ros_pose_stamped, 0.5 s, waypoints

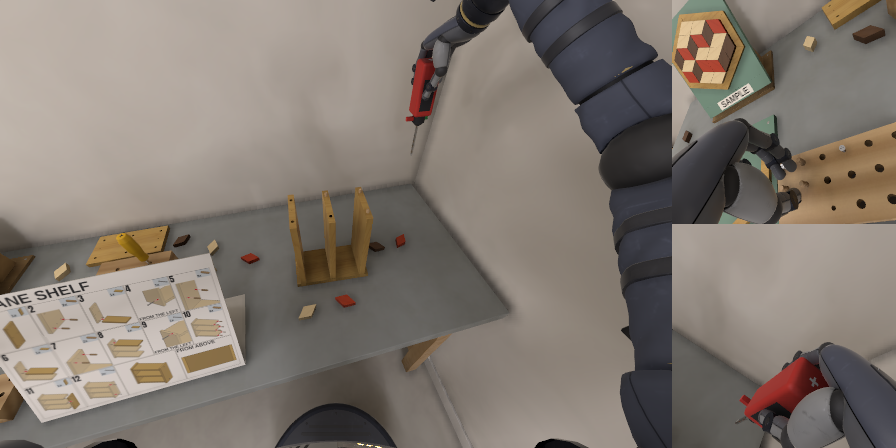R 702 -198 483, 0 0 -100, 97 25 0, 34, tips 25 29 122, 23 79 125, 4 78 125, -12 65 120, -27 73 109. L 183 840 83, 0 0 -100, -87 -50 0, 16, tips 15 -31 125, 24 -62 125, 6 -62 125, -9 -40 66, -21 -39 59. Base. Head 0 47. Camera 130 1 669, 68 0 -73, 0 -100 0
right_pose: {position: {x: 0.7017, y: -0.1975, z: 0.4832}, orientation: {x: -0.614, y: -0.789, z: -0.002, w: 0.000}}
right_gripper: {position: 0.0342}
right_thumb: {thumb_x: 0.0254, thumb_y: 0.0291, thumb_z: 0.1224}
right_index: {index_x: 0.0225, index_y: 0.0788, index_z: 0.1255}
right_middle: {middle_x: 0.0043, middle_y: 0.0778, middle_z: 0.1254}
right_ring: {ring_x: -0.0121, ring_y: 0.0652, ring_z: 0.1204}
right_little: {little_x: -0.0271, little_y: 0.0726, little_z: 0.1094}
left_pose: {position: {x: 0.1830, y: 0.8397, z: 0.0831}, orientation: {x: -0.866, y: 0.500, z: -0.001, w: 0.001}}
left_gripper: {position: 0.0157}
left_thumb: {thumb_x: 0.0152, thumb_y: -0.0314, thumb_z: 0.1246}
left_index: {index_x: 0.0237, index_y: -0.0623, index_z: 0.1254}
left_middle: {middle_x: 0.0065, middle_y: -0.0618, middle_z: 0.1248}
left_ring: {ring_x: -0.0095, ring_y: -0.0405, ring_z: 0.0655}
left_little: {little_x: -0.0213, little_y: -0.0391, little_z: 0.0593}
base: {forward: 0.0000, left: 0.0000, turn_left: 0.000}
head: {pan: 0.000, tilt: 0.821}

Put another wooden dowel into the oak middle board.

right_pose: {position: {x: 0.7015, y: -0.1980, z: 0.4840}, orientation: {x: -0.614, y: -0.789, z: -0.002, w: 0.000}}
right_gripper: {position: 0.0193}
right_thumb: {thumb_x: 0.0262, thumb_y: 0.0750, thumb_z: 0.0941}
right_index: {index_x: 0.0202, index_y: 0.0424, index_z: 0.1142}
right_middle: {middle_x: 0.0050, middle_y: 0.0656, middle_z: 0.1223}
right_little: {little_x: -0.0271, little_y: 0.0727, little_z: 0.1094}
left_pose: {position: {x: 0.1835, y: 0.8391, z: 0.0632}, orientation: {x: -0.865, y: 0.501, z: 0.000, w: 0.001}}
left_gripper: {position: 0.0159}
left_thumb: {thumb_x: 0.0150, thumb_y: -0.0312, thumb_z: 0.1246}
left_index: {index_x: 0.0236, index_y: -0.0621, index_z: 0.1253}
left_ring: {ring_x: -0.0095, ring_y: -0.0405, ring_z: 0.0653}
left_little: {little_x: -0.0211, little_y: -0.0391, little_z: 0.0589}
base: {forward: -0.0001, left: 0.0000, turn_left: 0.000}
